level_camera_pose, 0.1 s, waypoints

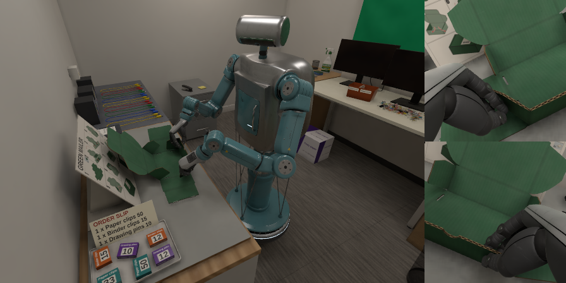R -171 633 960, 19 92 -35, -95 8 -31, 0, tips 15 40 124, 25 50 125, 4 54 124. L -116 636 764, -9 92 37, 92 -7 39, 0, tips 14 -43 123, 22 -52 125, 4 -49 125. Base. Camera 1493, -1 54 84, 100 1 0
R457658490519592465405508469000t500500500i500500500m500500500 L471659441491592537592493539000t500500500i500500500m500500500 B500500500

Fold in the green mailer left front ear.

R458660490520592466405509469000t501527488i495487493m501490495 L466659446489592537592495540000t500499501i500501500
